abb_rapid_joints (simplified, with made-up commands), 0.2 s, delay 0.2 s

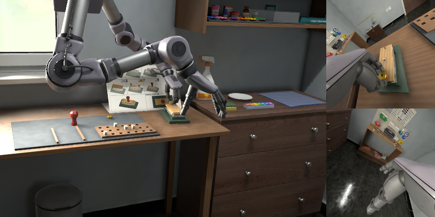R joints -19 28 129 16 -71 18, 385 -348 1072, 0 0 -100, 100 0 0, 96, tips 15 -12 123, 26 105 124, 5 106 125, -16 106 122, -40 102 103. L joints 21 31 46 70 -70 -94, 443 469 874, 0 0 -100, -52 85 0, 21, tips 14 -28 124, 22 -65 125, 5 -63 126, -12 -43 56, -28 -40 51. Torso joints 668. Base. Camera 81 -1423 1413, 16 94 -29, 99 -15 6
T_ROB_R: MoveAbsJ [-18.7,28.1,129.5,16.3,-71.3,18.4], v10, fine, tool0;
T_ROB_R: g_MoveTo 96.0;
T_ROB_R: Set_thumb [15.0,-12.1,123.1];
T_ROB_R: Set_index [25.9,105.4,124.4];
T_ROB_R: Set_middle [5.0,106.3,125.3];
T_ROB_R: Set_ring [-16.1,106.2,121.7];
T_ROB_R: Set_little [-39.7,102.0,103.2];
T_ROB_L: MoveAbsJ [20.6,31.4,45.7,70.0,-70.5,-94.2], v10, fine, tool0;
T_ROB_L: g_MoveTo 21.0;
T_ROB_L: Set_thumb [14.4,-28.0,123.8];
T_ROB_L: Set_index [22.1,-65.0,125.2];
T_ROB_L: Set_middle [5.0,-62.9,126.0];
T_ROB_L: Set_ring [-11.7,-42.6,55.8];
T_ROB_L: Set_little [-27.8,-40.3,50.7];
Set_torso [668.3];
Set_base [0.0,0.0,0.0];

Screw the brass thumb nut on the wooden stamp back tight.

T_ROB_R: MoveAbsJ [-18.6,27.9,129.4,16.2,-71.3,18.3], v10, fine, tool0;
T_ROB_R: Set_thumb [15.0,-12.0,123.1];
T_ROB_L: MoveAbsJ [1.8,30.8,71.2,56.5,-45.6,-42.3], v600, fine, tool0;
T_ROB_L: g_MoveTo 25.9;
T_ROB_L: Set_thumb [15.1,-25.6,123.8];
T_ROB_L: Set_index [22.1,-68.8,125.3];
T_ROB_L: Set_middle [5.0,-66.3,125.6];
T_ROB_L: Set_ring [-11.6,-42.6,55.7];
T_ROB_L: Set_little [-27.6,-40.4,50.6];
